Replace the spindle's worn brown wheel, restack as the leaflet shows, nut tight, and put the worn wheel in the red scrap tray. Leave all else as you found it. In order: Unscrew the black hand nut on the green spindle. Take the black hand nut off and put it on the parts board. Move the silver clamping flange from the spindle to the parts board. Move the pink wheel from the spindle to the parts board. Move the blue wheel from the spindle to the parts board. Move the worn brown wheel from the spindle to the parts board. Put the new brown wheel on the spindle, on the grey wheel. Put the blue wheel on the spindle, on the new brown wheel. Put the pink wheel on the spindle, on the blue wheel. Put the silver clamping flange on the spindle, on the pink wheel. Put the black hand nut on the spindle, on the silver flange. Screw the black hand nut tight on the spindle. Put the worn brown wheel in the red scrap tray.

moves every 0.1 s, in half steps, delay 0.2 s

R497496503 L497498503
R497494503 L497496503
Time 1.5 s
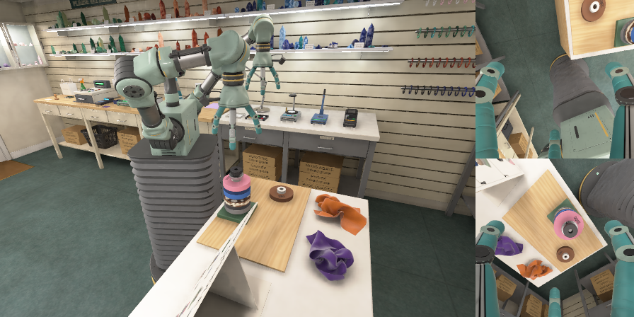C526 R496565424500600500508500600142t500418647i571541647m429541647e426520424 L525548523500600500492500400142t500582647i571459647m429459647e485519574

R497484503e506488499 L497486503e502490495
R496470502e506472499 L495470504e503474497
R499452503e506456499 L495454504e503460497
R497442503e506448504 L495442504e499454487
R497438503e507446506 L496440502e496452482
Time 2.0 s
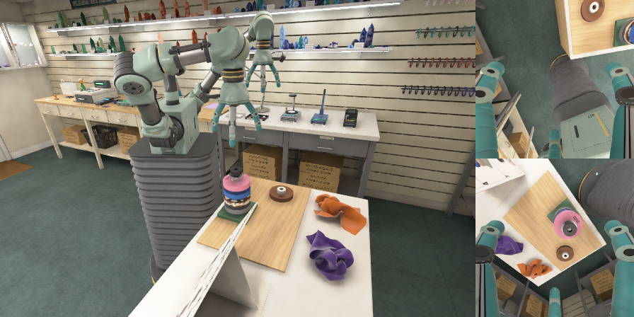C526 R496560424500600500508500600142t500418647i571541647m429541647e426516424 L525544524500600500492500400142t500582647i571459647m429459647e485515573

R496438502e506446504 L496440502e497452484
R496444502e507448501 L496446502e500452491
R499448503e506450499 L497448503e503452497
R497446503e506450499 L498448505e502452495
R497446503e506450499 L498448505e502454495
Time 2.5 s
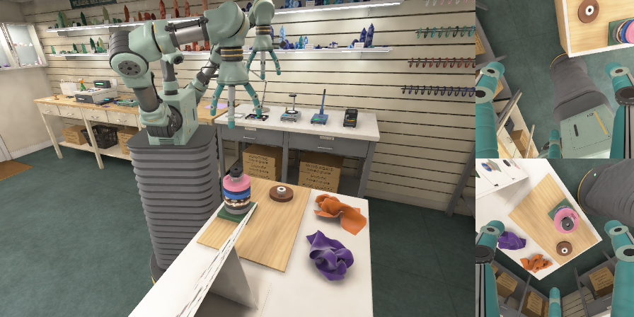C526 R496548424500600500508500600142t500418647i571541647m429541647e427506425 L525532523500600500492500400142t500582647i571459647m429459647e484505572

R497448503e506452499 L497450503e505454496
R497446503e506450499 L495448502e504454494
R497448503e506452499 L495450504e505454496
R497448503e506452499 L497450503e502454495
R497454503e505454498 L497454503e504454500
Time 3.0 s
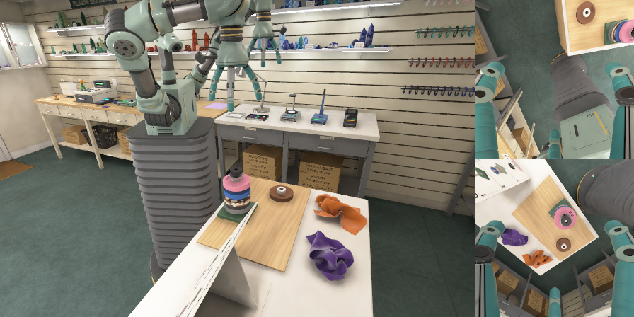C526 R496536424500600500508500600142t500418647i571541647m429541647e427494425 L525520523500600500492500400142t500582647i571459647m429459647e484493572

R497462503e505458491 L497462503e510456507
R497474503e506472493 L495476504e510472507
hold
hold
hold
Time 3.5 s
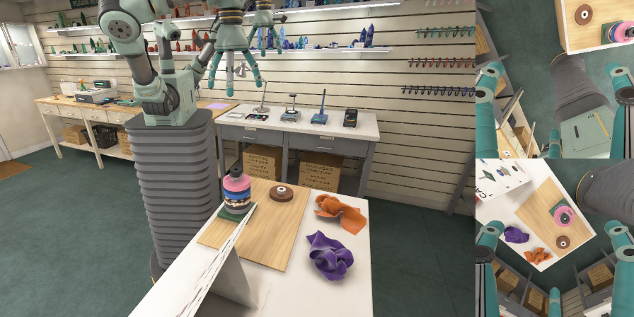C526 R496528424500600500508500600142t500418647i571541647m429541647e426484424 L525512523500600500492500400142t500582647i571459647m429459647e485482574

hold
hold
hold
R495496502
R492498497500504500500
R486498493501508497500
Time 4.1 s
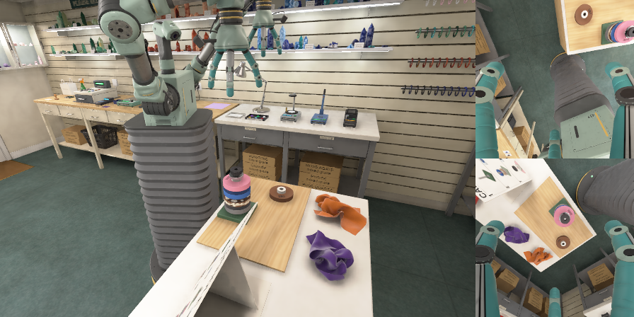C526 R496528424500600500508500600142t500418647i571541647m429541647e426484424 L525512523500600500492500400142t500582647i571459647m429459647e485482574

R479500487501512497500
R471500480503514497500
R464502474504518498500
R461506472505524498500
R456510470507528497500e461520480
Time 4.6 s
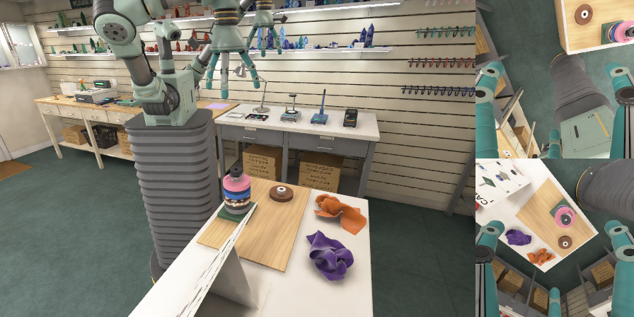C526 R493529422501600501515499599142t500418647i571541647m429541647e423485422 L526512523500600500492500400142t500582647i571459647m429459647e485482574

R451516469509530496500e455524478
R446520467510530498500
R446526467513532499500
R445534470514534498500
R446542474517536499500
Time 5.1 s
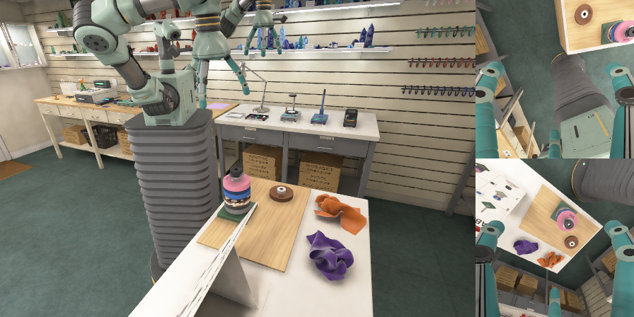C526 R483532414505600507535492593142t500418647i571541647m429541647e412491417 L525512523500600500492500400142t500582647i571459647m429459647e485482574

R449548479518536501500
R454554486519534503500
R462560493521532502500
R470564501521532504500e472578467
R477566508522530505500e480584465
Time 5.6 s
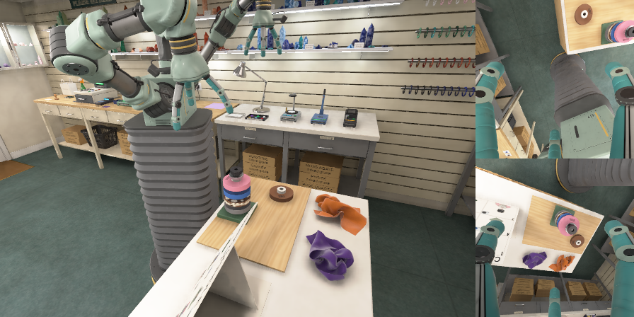C526 R472543408509598519559480578142t500418647i571541647m429541647e399504409 L525512523500600500492500400142t500582647i571459647m429459647e485482574

R486568517523526507500e492584467
R494566527524522509500e501584469
R502566534522520510500e513584470
R510560542520516511500e524582471
R518556549516514512500e534576474
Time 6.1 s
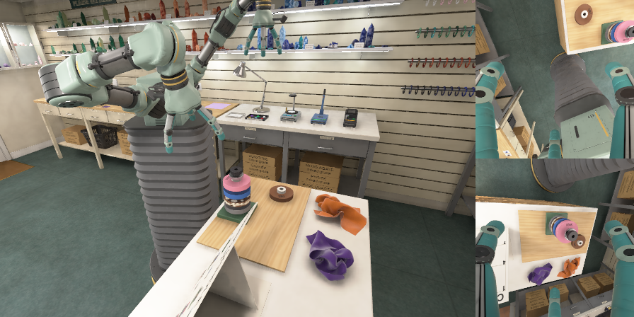C526 R468558410511593534576470558142t500418647i571541647m429541647e394523402 L525512523500600500492500400142t500582647i571459647m429459647e485482574

R524550553513510514500e544570476
R528546553508508514500e554566478
R533540553504506514500e557558481
R534536551499504512500e565548484
R537532547494504511500e569536487
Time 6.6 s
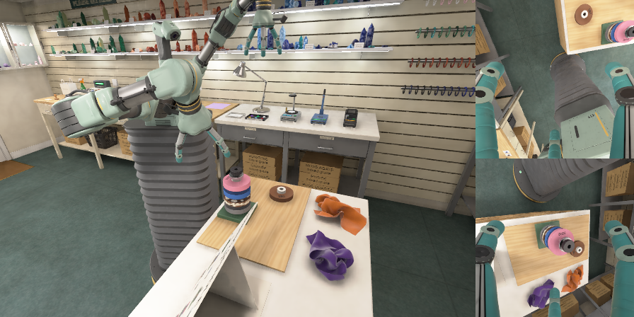C526 R472572420506589545584471545142t500418647i571541647m429541647e401540396 L525512523500600500492500400142t500582647i571459647m429459647e485483574

R538526545490502511500e573526491
R538520540484502509500
R536516536480502509500
R536510532478502505500e571500501 Le500502491
R534506526477502504500e563492504
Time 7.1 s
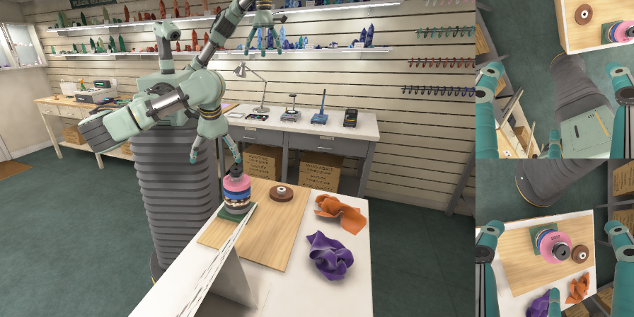C526 R481580430499592540588482544142t500418647i571541647m429541647e416548394 L526512523500600500492500400142t500582647i571459647m429459647e485482574

R532500523475504503500e560482506
R530496522474504501500e559474509
R525492517476504500500e552472509
R524490514477504497500e543474509
R520488511479504498500e539476509
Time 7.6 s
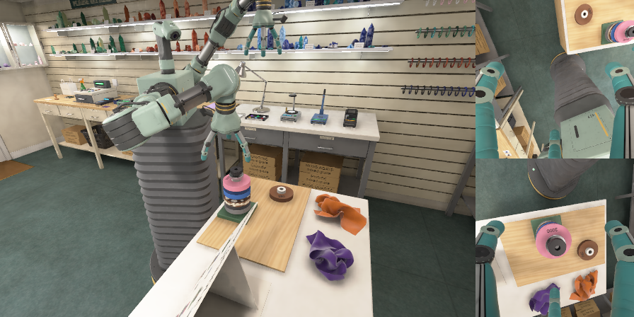C526 R489582435496597522589493544142t500418647i571541647m429541647e430546395 L525512523500600500492500400142t500582647i571459647m429459647e485482574

R517488508481504497500e535480509
R513488505483504497500e528476509
R509488505485504496500
R507490506488504497500
R504490505
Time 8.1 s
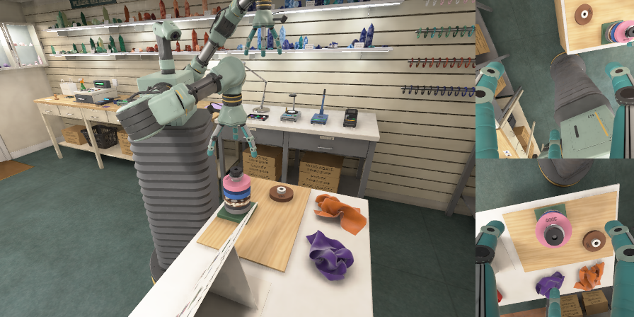C526 R494580437498600506591499542142t500418647i571541647m429541647e438540396 L526512523500600500492500400142t500582647i571459647m429459647e485482574

R502494504496500500500
R499496503497500499500
hold
hold
hold
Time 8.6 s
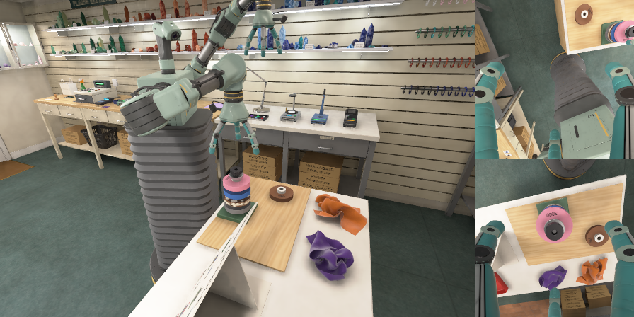C526 R495579437500600500591500540142t500418647i571541647m429541647e440538397 L526512523500600500492500400142t500582647i571459647m429459647e485482574

hold
R497496503
R495494504
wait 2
R497496503
hold
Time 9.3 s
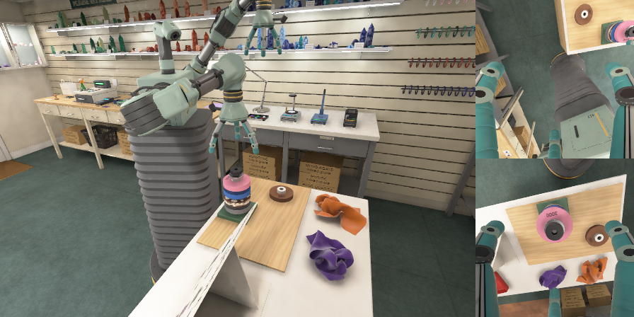C526 R495578437500600500591500540142t500418647i571541647m429541647e440538397 L525512523500600500492500400142t500582647i571459647m429459647e485482574

hold
R497512503t500505500i496498500m504498500
R497532503t500512500i490494500m510494500
R497560503i490494500m510494500
R499578503t500510499i491495499m509495499
R499586503t500506500i491495500m509495500
R498580501500500500500t500505500i490495500m510495500
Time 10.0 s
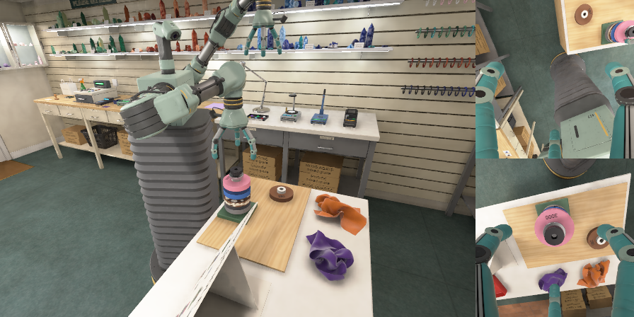C526 R495586437500600500591500540125t500429647i561535647m439535647e440540397 L525512523500600500492500400142t500582647i571459647m429459647e485482574

R496562502t500505500i490494500m510494500
R497542503t500506500i490494500m510494500
R497520503t500507500i490494500m510494500
Rt500508500i490494500m510494500
Rt500509500i490494500m510494500
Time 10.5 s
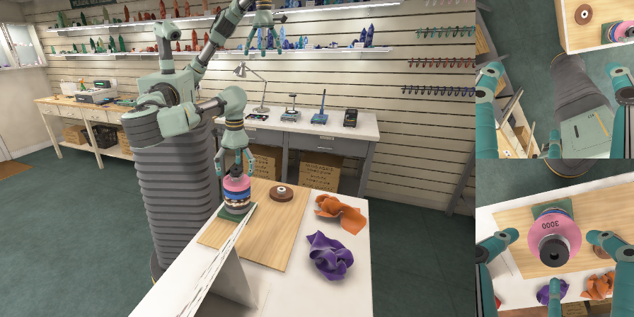C526 R495601437500600500591500541098t500439647i547527647m453527647e438546396 L525512523500600500492500400142t500582647i571459647m429459647e485482574

Rt500509500i490494500m510494500
Rt500509500i490494500m510494500
R499498503t500509500i489494500m511494500
Rt500512500i489494500m511494500
Rt500512500i489494500m511494500
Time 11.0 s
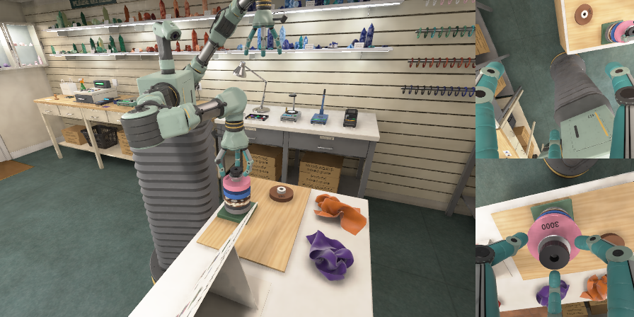C526 R495602437500600500591500540067t500452647i533519647m467519647e438547396 L525512523500600500492500400142t500582647i571459647m429459647e485482574

Rt500512500i489494500m511494500
R497496503t500512500i495497500m505497500
Rt500512500i500500499m500500499
Rt500513500i500500499
Rt500504498i489494496m512494496
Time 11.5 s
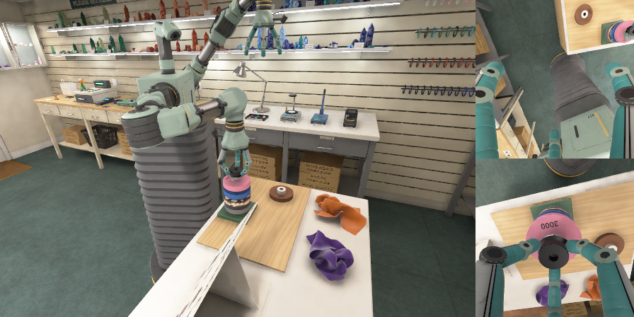C526 R495602437500600500591500540039t500470647i523513648m477513648e438547396 L526512523500600500492500400142t500582647i571459647m429459647e485482574

Rt500512493i476486488m525485488
Rt500519489i468481480m533480480
Rt500517492i472484484m529483484
Rt500520491i470484482m531484482
Rt500517493i474487486m526487486
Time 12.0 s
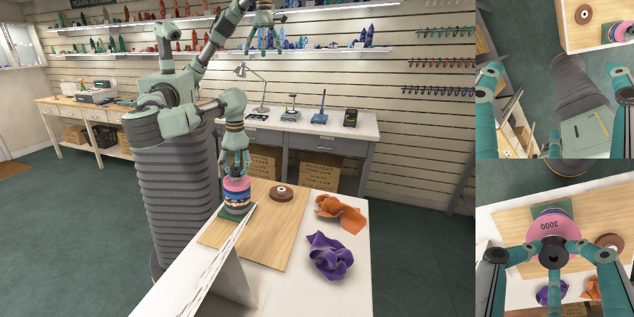C526 R495602437500600500591500540035t500473646i521511647m478512647e439547396 L526512523500600500492500400142t500582647i571459647m429459647e485482574

R496496502500490500500t500518492i473486485m528486484e500492500
R496496502500478500500t500520491i470484482m531484482
R496496502500456500500t500522489i468482479m533482479
R496496502498436501500t500523489i467481478m536483477
R498496501498408501500m537485478
